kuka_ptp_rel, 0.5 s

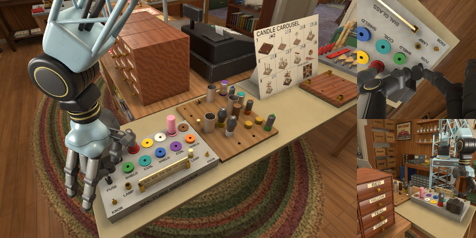R joints 7 41 22 100 -19 42 -74, 733 113 126, 0 2 -100, -15 99 2, 19, tips 0 -22 175, 30 107 171, 0 20 177, -30 98 176. Torso joints 506. Camera 398 239 560, 44 -59 -68, -82 -58 -3

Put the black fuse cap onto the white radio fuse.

PTP_REL {A1 -1.14, A2 1.95, A3 -0.53, A4 -1.42, A5 -0.19, A6 -0.64, A7 1.41}
GRIP(4.1)
